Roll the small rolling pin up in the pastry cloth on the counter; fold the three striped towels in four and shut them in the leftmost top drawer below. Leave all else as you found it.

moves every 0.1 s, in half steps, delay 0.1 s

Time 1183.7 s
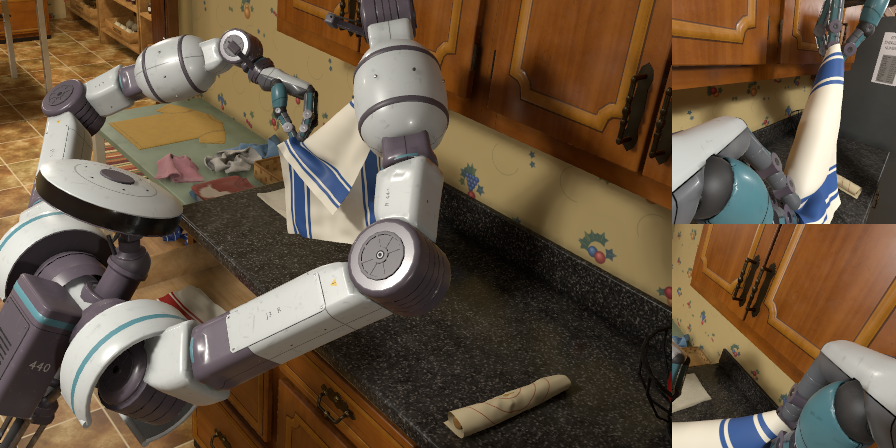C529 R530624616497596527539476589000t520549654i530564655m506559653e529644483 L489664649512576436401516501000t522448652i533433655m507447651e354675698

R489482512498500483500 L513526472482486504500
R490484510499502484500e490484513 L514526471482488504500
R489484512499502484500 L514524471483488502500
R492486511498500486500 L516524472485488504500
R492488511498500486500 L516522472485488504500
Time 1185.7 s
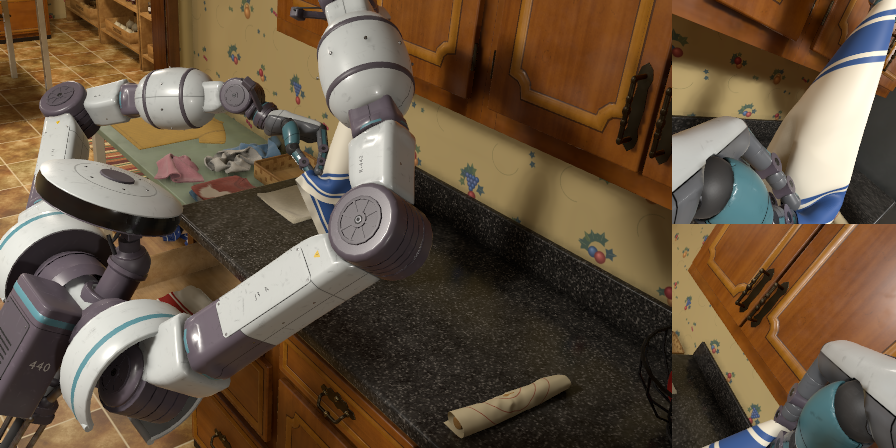C529 R526617622524594524533469589000t520549654i530564655m506559653e522634490 L498676632523556420403505476000t522448652i533433655m507447651e352676698

hold
hold
hold
hold
hold
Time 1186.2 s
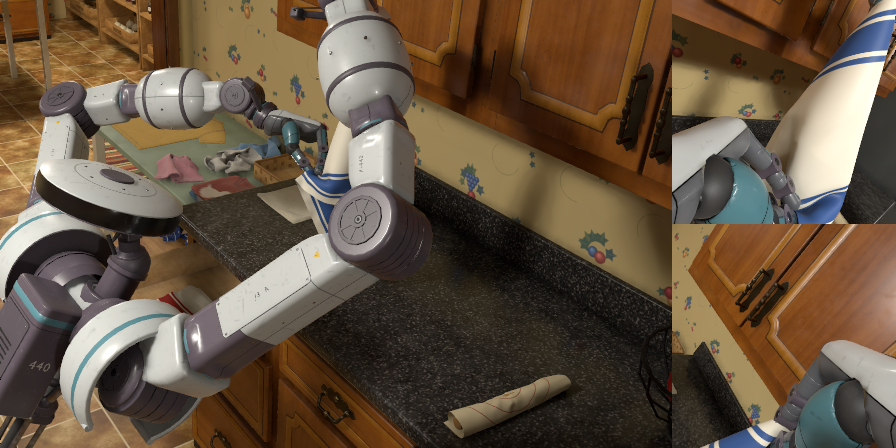C529 R526617622524594524533469589000t520549654i530564655m506559653e522634490 L498676632523556420403505476000t522448652i533433655m507447651e352676698

hold
hold
hold
hold
hold
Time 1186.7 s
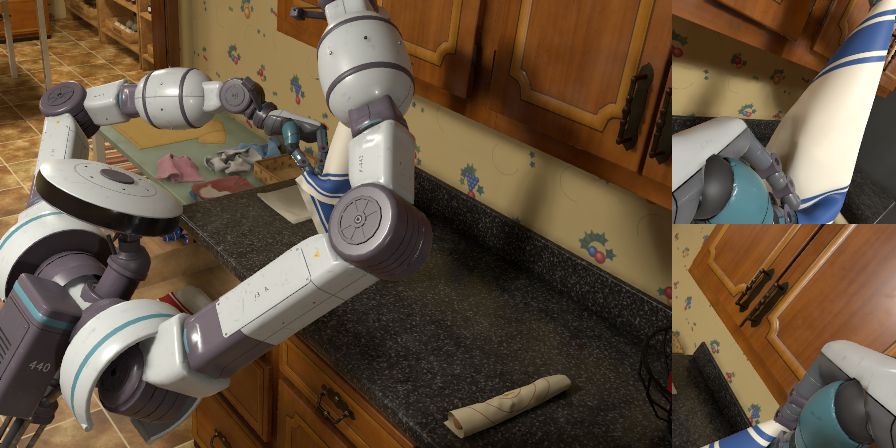C529 R526617622524594524533469589000t520549654i530564655m506559653e522634490 L498676632523556420403505476000t522448652i533433655m507447651e352676698

hold
hold
hold
hold
hold
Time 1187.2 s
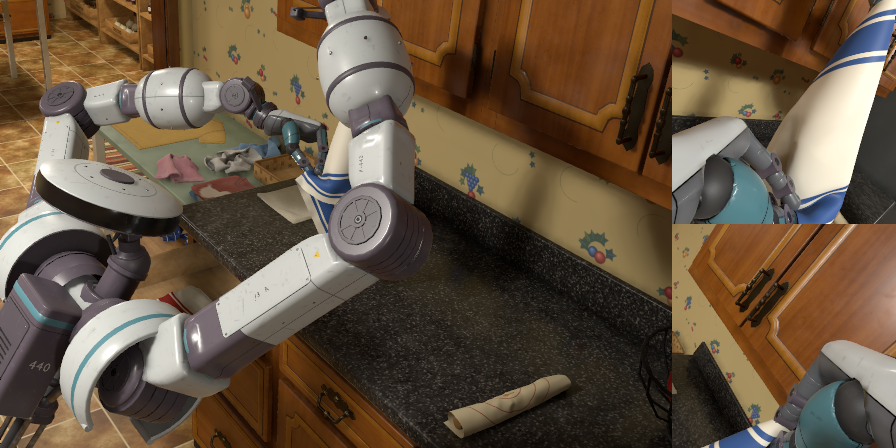C529 R526617622524594524533469589000t520549654i530564655m506559653e522634490 L498676632523556420403505476000t522448652i533433655m507447651e352676698

hold
hold
hold
hold
hold
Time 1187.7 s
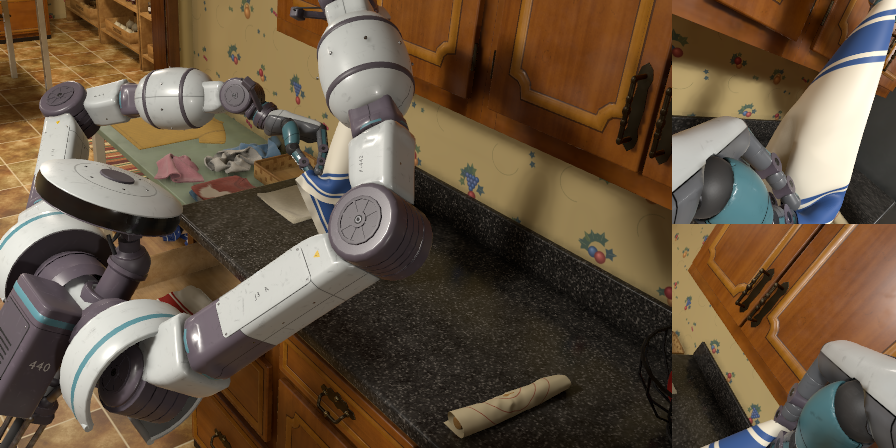C529 R526617622524594524533469589000t520549654i530564655m506559653e522634490 L498676632523556420403505476000t522448652i533433655m507447651e352676698

hold
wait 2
Lt504472487
Lt503479491i496516493m500499500
Lt501498497i497501497m499491501
Lt500516501i498487500m499476505
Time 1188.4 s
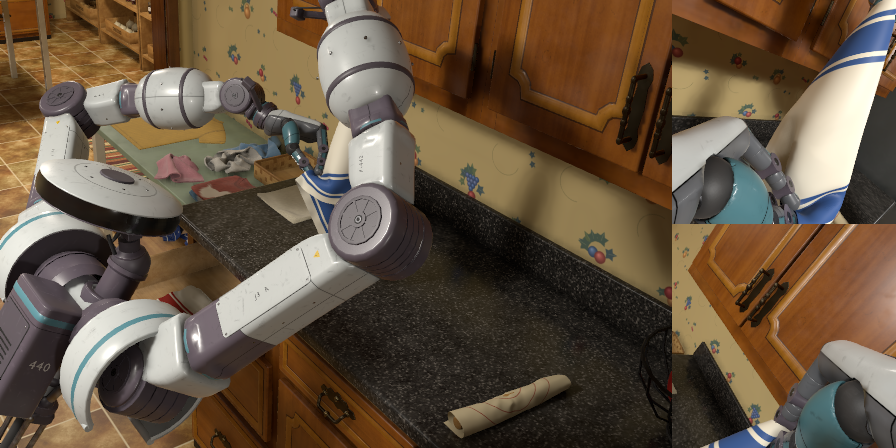C529 R526617622524594524533469589000t520549654i530564655m506559653e522634490 L498676632523556420403505476000t521447652i531432655m507446651e352676698

L500502500t500521502i499485500m499473505
Lt499522502i499485500m499479503
Lt500510501i500493500m500491500
Lt500502500i500499500
Lm500498500
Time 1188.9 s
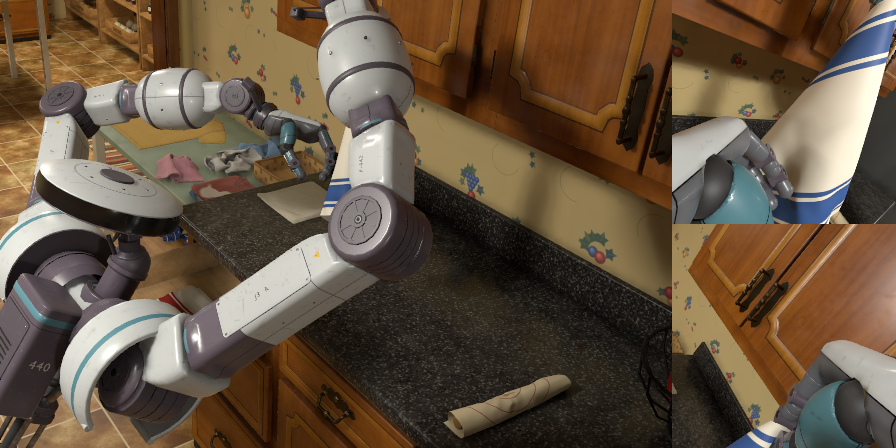C529 R526617622524594524533469589000t520549654i530564655m506559653e522634490 L498676632523556420403505476032t521469653i530415654m506418654e352676698

Lm500499500
hold
hold
hold
R497500500498498499500 L498490509
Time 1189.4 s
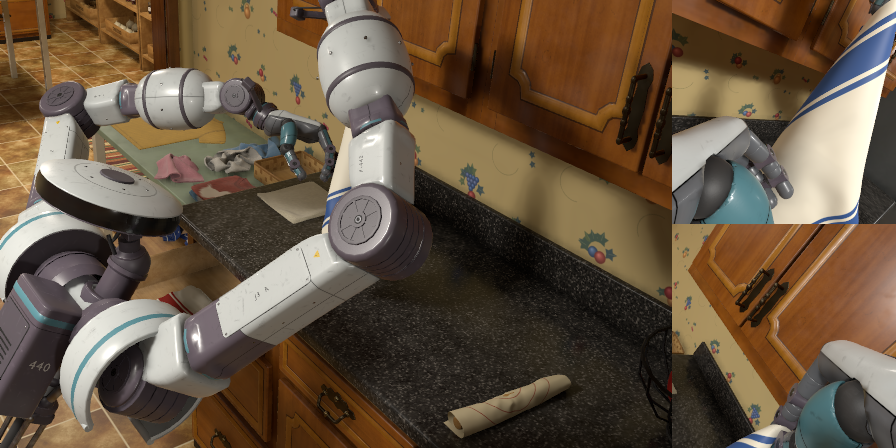C529 R526617622524594524533469589000t520549654i530564655m506559653e522634490 L498676632523556420403505476031t521468653i530417655m506417654e352676698

R497500500498498496500 L496482519e496506502
R496500502499498494500 L494476525e496508502
R494500501499498494500 L494478528
R494500501498498493500 L494478528
R496500499498498493500 L494480528
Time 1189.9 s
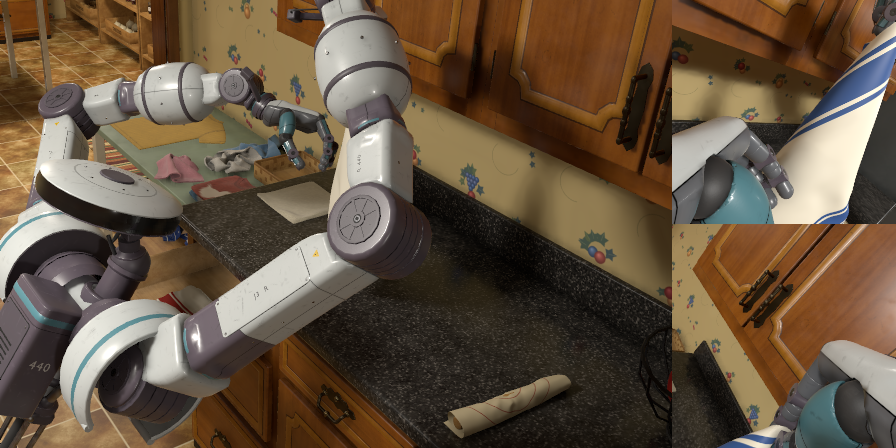C529 R526617622527594523530469590000t520549654i530564655m506559653e522634490 L497671638523556420403505476031t521468653i530417655m506417654e352677698

R494500501498498493500 L493482527
R494500501498498493500 L491486526
R494500501499496494500 L488490523
R494500501499492494500 L485498524497500500500
R494500498500490493500 L485502524494500501500t500499500
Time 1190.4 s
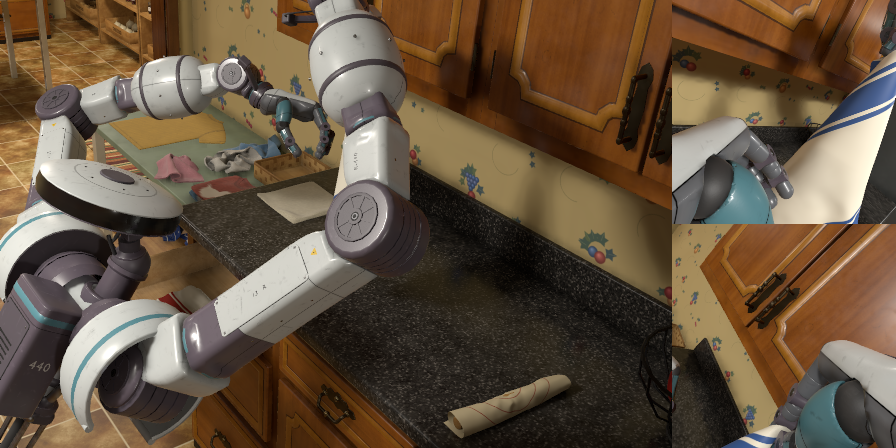C529 R524617623531592523526469591000t520549654i530564655m506559653e521633490 L495668644523556420403505476031t521468653i530417655m506417654e350678698

R493500500502488494500 L485508524493502500500
R493502500502488494500 L483512522493502500500
R493502500502486494500 L482516524493502500500
R491500498502486494500e515516496 L482520524493502500500i500501500m500501500
R491498498502486494500 L483522527493502500500
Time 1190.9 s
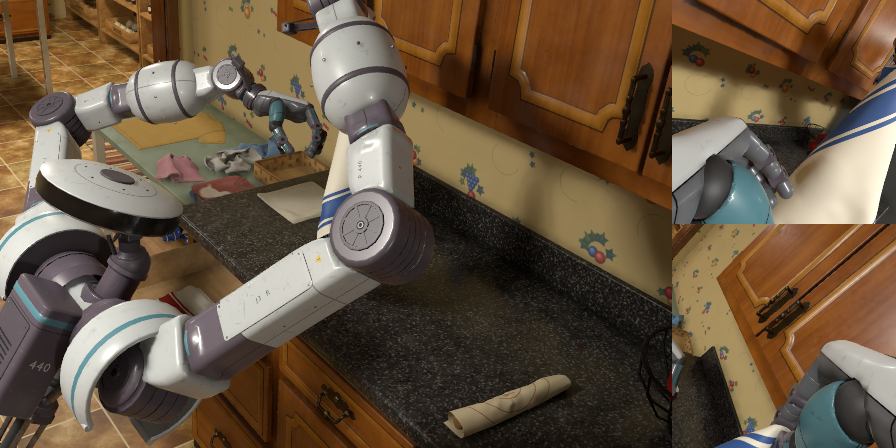C529 R523617623534590527515467593000t520549654i530564655m506559653e523635488 L491670649522551417403504476030t522467653i530417655m506417654e345683699

R493500500502486494500 L483526527493502500500
R491502498503484492500 L481530526492502501500t500499500
R490500500503484492500 L482530524492502501500
R488500499502484494500 L483532522492502501500
R491500498502484494500 L485534521493502500500
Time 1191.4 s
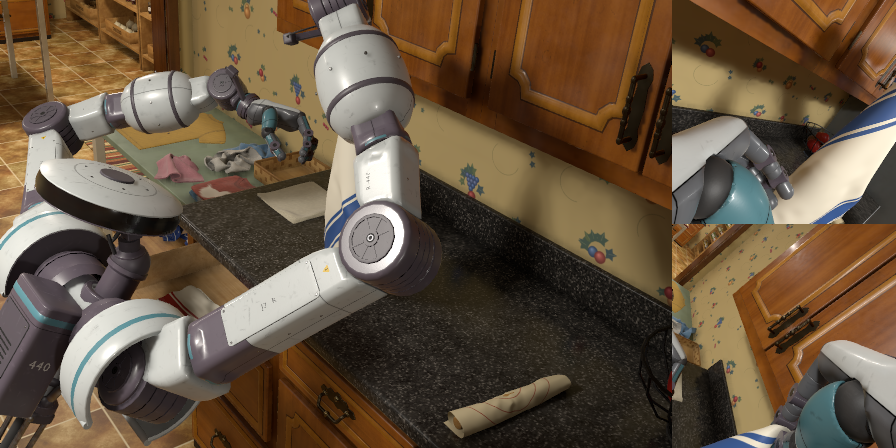C529 R520617623536587534499464593000t520549654i530563655m506559653e526639487 L486677656521545413403502478028t522466653i530418655m506418654e340689699

R491502498502484491500 L485536521493502500500
R491502498502486491500 L487534518492504501500t500497500i500502500m500501500
R491500498502484494500 L488534516492502501500t500499500i500501500
R491500498502484494500 L492534511493502500500
R491502498502484494500 L494532508493502500500
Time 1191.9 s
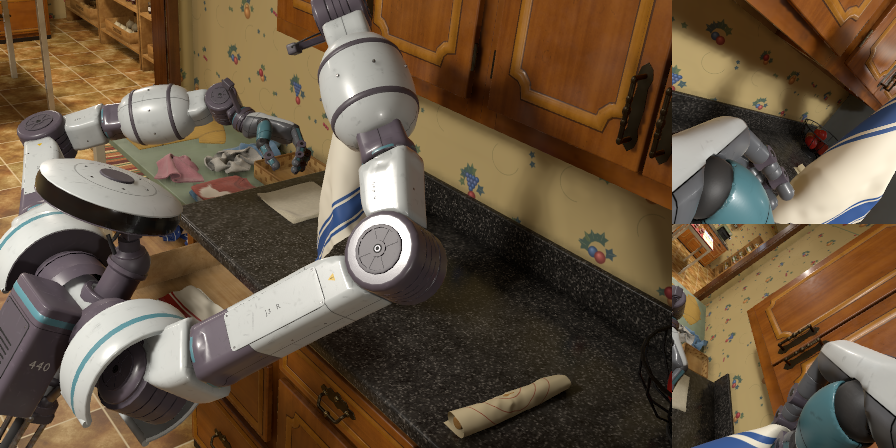C529 R518617623536584541483463591000t520548654i530563655m506559653e528642485 L482686661519538410402501479026t522464653i530419655m506418654e336695699

R491502498502484494500 L496528505493504500500
R494500498504484495500 L499526504493504500500e500518503
R494500498505484496500 L502524501494504501500e506520505
R496502499504484498500e518524503 L503524502496504499500e508514503
R494500498504484498500 L505522504496506499500
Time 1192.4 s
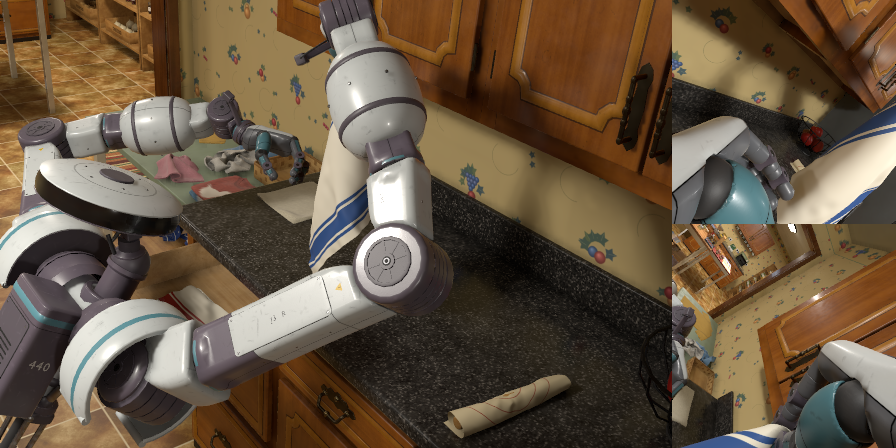C529 R516617622534581548469461587000t520548654i530563655m506559653e531646485 L482692662517533407402500482026t522465653i530419655m506419654e335700699

R494502498504484498500 L505522504496506499500
R494500498504484498500 L506522502497506500500
R496500499503484500500 L506522502497506500500
R496500499504484498500 L508522503497506500500
R496500499504484498500 L509522504497506500500
